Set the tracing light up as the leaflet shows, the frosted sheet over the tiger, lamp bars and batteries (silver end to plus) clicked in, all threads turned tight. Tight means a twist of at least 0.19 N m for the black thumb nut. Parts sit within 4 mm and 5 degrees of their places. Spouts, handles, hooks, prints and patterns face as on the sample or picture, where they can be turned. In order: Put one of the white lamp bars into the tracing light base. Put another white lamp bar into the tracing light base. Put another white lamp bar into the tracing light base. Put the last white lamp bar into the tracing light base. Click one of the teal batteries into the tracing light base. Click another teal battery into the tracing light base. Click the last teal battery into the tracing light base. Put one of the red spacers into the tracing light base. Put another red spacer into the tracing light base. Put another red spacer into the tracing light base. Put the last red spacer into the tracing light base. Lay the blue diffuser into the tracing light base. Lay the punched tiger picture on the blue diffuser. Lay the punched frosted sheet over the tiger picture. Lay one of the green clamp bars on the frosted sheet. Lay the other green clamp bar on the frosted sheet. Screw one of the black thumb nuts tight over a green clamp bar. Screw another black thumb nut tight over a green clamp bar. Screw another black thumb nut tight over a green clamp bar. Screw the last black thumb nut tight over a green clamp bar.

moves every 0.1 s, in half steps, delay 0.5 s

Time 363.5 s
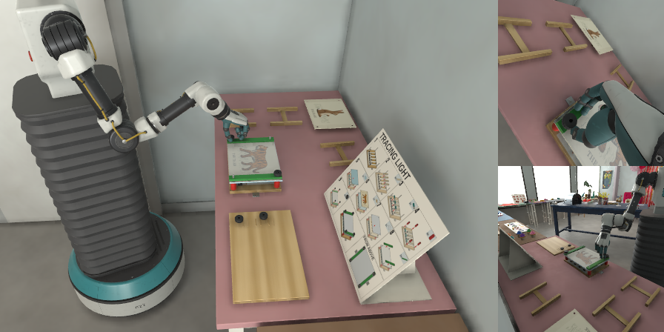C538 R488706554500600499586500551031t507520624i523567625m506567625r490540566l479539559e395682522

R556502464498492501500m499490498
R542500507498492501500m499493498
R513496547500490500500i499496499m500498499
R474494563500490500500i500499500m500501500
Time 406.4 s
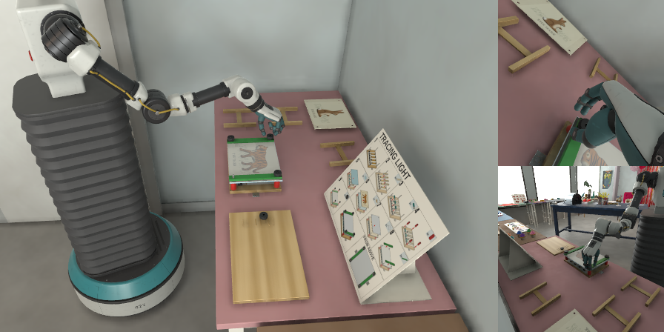C538 R520706561500600500598500520026t515526624i524567625m506567625r490540566l479539560e418668538

R494494570500490500500i500499500
R458496556500490500500
R442496528502492499500t509506500
R460498477499492498500t506507500
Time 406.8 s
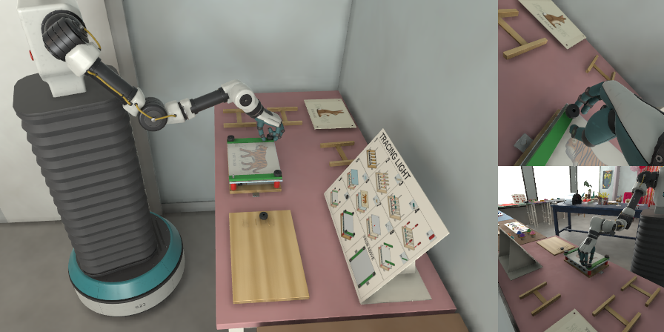C538 R522706551500600500597500526027t515527624i524571626m506568625r490540566l479539560e421667531

R489498442500492500500t501502500
R525498435500492500500
R544500449498492501500m498491498
R542498491498492501500m499491497
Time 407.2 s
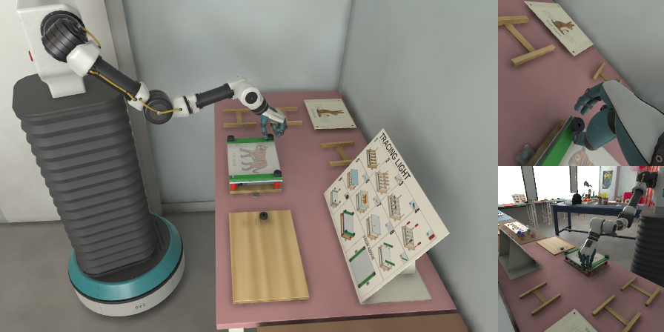C538 R523706559499600500595501532031t511521625i523567625m506567625r490540566l479539560e423665537

R522494538500490500500i499496499m500498499
R488494565500490500500i500499500m500501500
R461496562500490500500
R447496528502492499500
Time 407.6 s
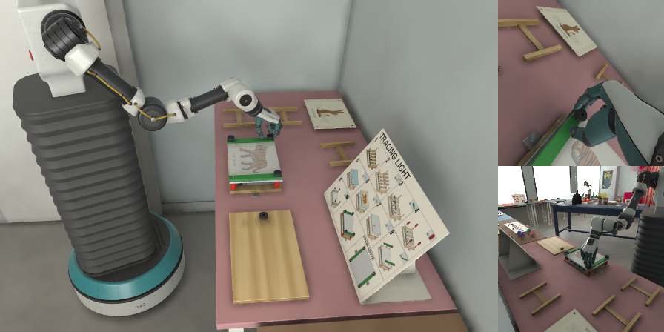C538 R522706554500600501592499539029t516527624i525572626m507570626r490540566l479539560e423666530

R453496485502492499500t508508500
R487498443500492500500t502502500
R518498434500490500500
R527500465t499499500
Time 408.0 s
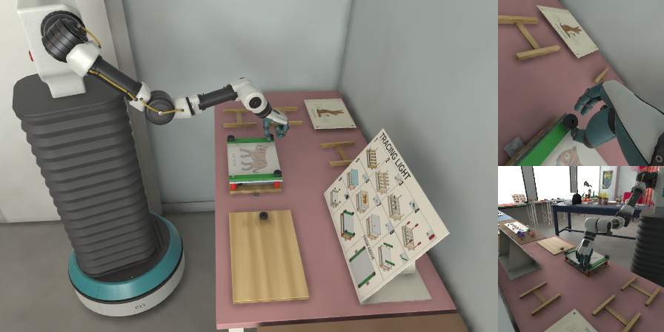C538 R525706557500600499590501545031t507521624i524567625m506566625r490540566l479539560e424664535

R517500504m499490498
R507498521
Ri498496499m500499500
Ri499499499
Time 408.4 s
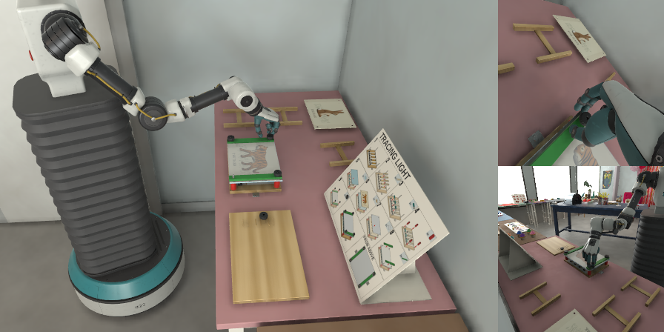C538 R519706556500600501586499551029t516527625i524567626m508576627r490540566l479539560e422667528

Rm500502500
Ri501501500
hold
Rt500506500i501497501m500495500
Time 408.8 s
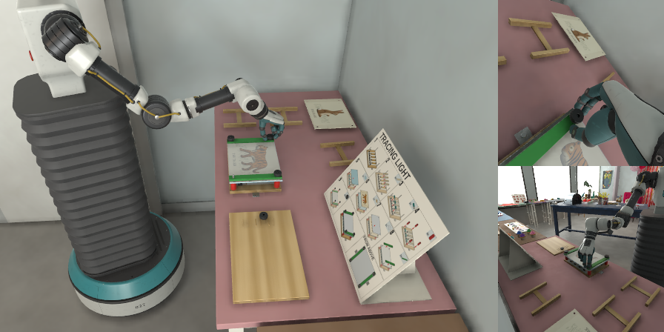C538 R522706555500600500586500552025t515526625i524567626m506565625r490540566l479539560e424664530

Rm500496500
Ri500495500m500495500
Rt500500499i500493500m501500500
Rt500507498i499496499m500498499
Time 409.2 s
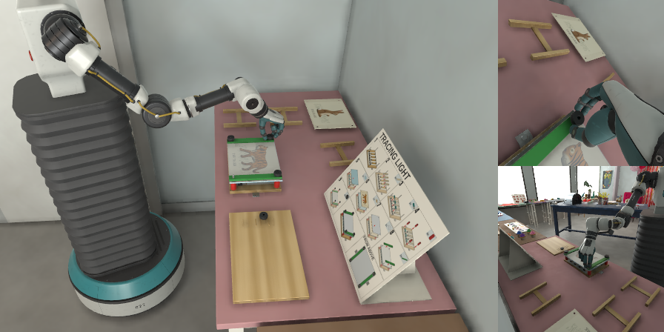C538 R522706556500600500586500552026t515526625i524567625m506567625r490540566l479539560e424664531

Rt501517495i498492497m500493497r500500498l500500498
Rt502522493i498491496m499491496r500500497
Rl501500497
R498496501500502500500t503520494r500500497
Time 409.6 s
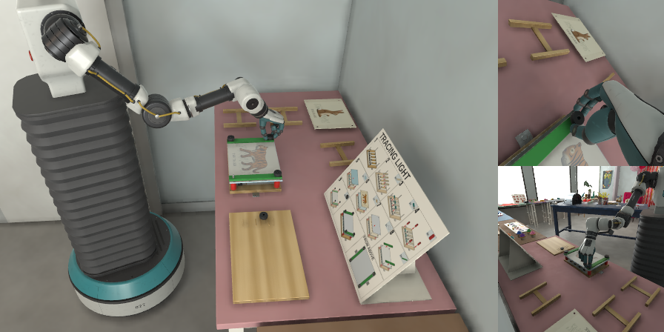C538 R522706556500600500586500552021t515528625i525563626m506564626r490540566l479539560e424664531

R498498501500516500500t503519494m500492497r500500497l501500497
R499498503500532500500t503520494i498490497
R498498501500542500500t504523492i498489496m500491496r500500497l500500498
R498498501500544500500t505526491i498488496m500489496r500500497l500500498
R498498501500546500500t507527490m499488495l500500498
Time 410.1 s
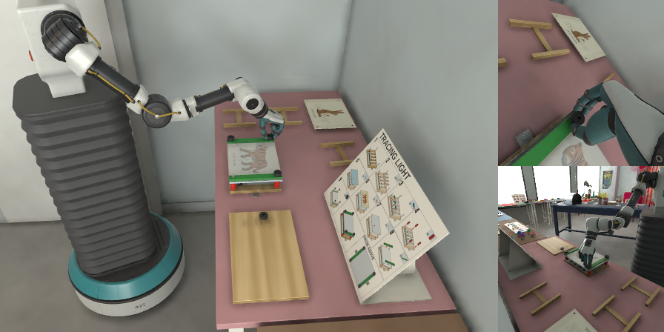C538 R522706556500600500586500552018t514530624i524563625m506563625r490540564l479539557e424664531

R498498501497546499500r499501498l500501498
R497498499497544499500i497490497
R497498499500544500500
R497498499500544500500t511526491m500487495r500501499l500501499
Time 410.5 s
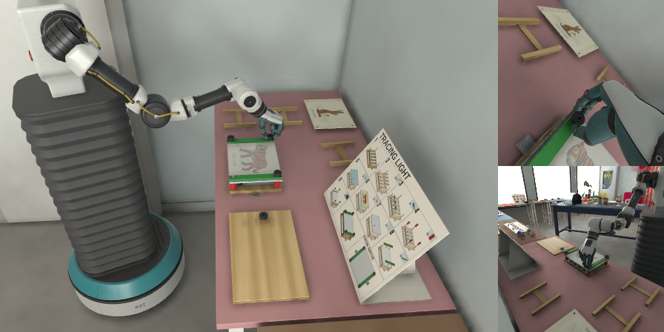C538 R522706556500600501593500537018t513530624i524562625m506563625r491540561l479539555e422666533

R497498499498546501500
R496498500498546501500
R495498498500546500500t513526490m499486494r500501499l500501499
R495498498500544500500
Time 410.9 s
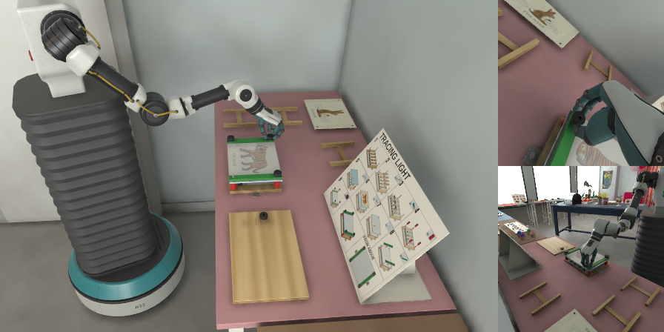C538 R522706556500600500600500504016t510531624i525561625m506563625r490541558l479540552e420667539

R497498497498544501500t514525490i497489496r500501499
R497498497498546501500
R495498498498546501500
R495496498501546502500t515525490m500485493r499501500
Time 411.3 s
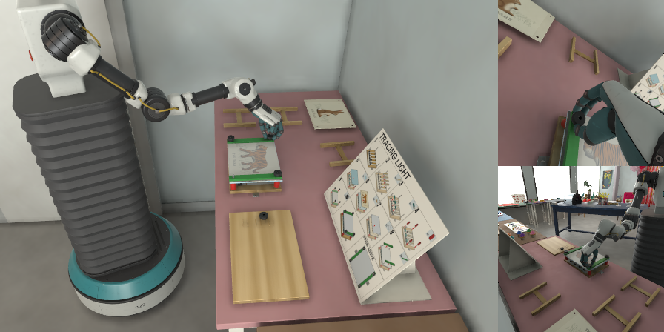C538 R522706557500600501597500474016t510532624i524561625m506564625r490541557l478541551e420665545

R495496498501546502500
R494498496501546502500
R494498496498544501500t517525490
R494496496498530501500
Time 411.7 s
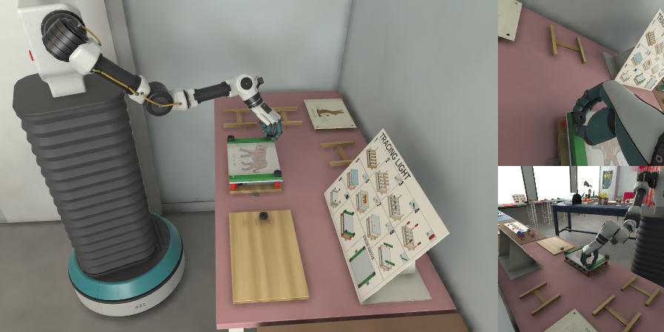C538 R522706557501600500585500448015t510532624i524561625m506564625r490542556l478542551e423661549

hold
R492498497501506502500
hold
R491498495t513525490m498483492
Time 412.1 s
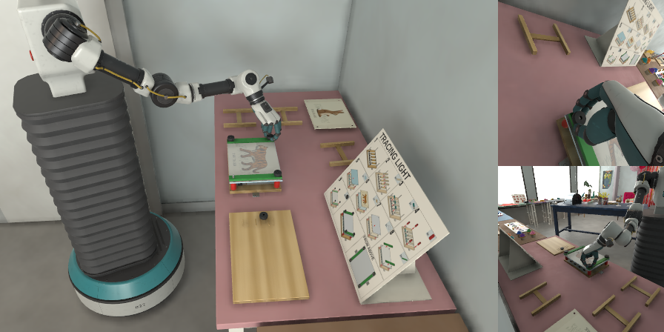C538 R523706557501600501567500426016t510532624i524561625m507565625r489543556l478542551e428654554

R490498496499496503500t500509497i499496498m499491496
R488496496499484503500t491488504i501502501m501502501
R485496500501464502500t490481506i501505501m501506502
R487498501501440502500t490481505i501506501m501508501
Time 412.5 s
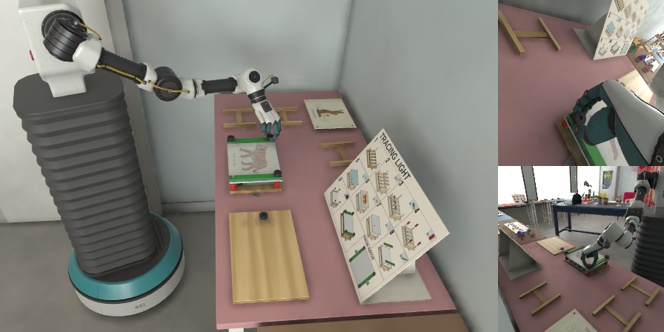C538 R523706557501600500560500420014t519533624i524560625m507565626r489543556l478542551e429651555

R487504501499422503500t489478505i500507500m500505500r500499502l500499501
R488510498499414503500t487477504i500506500m500502499r500500504l501497503
R495506498498412501500t485483502m500499500r500499504l500499504
R502498499500410500500t495497500i499502500r500498506l500499503
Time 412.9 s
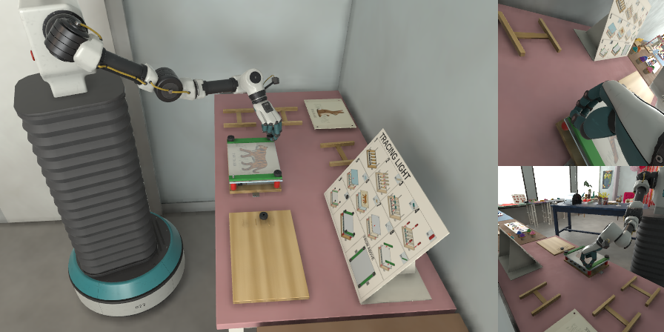C538 R524706556501600500565500424000t528546619i524559625m506563625r489543556l478542551e427655553

R501496502502422499500t500503500r500498505l501499506
R499496503502440499500t503506500r500499504
R497496503502464499500
R497496503499482498500t501503500r500500502
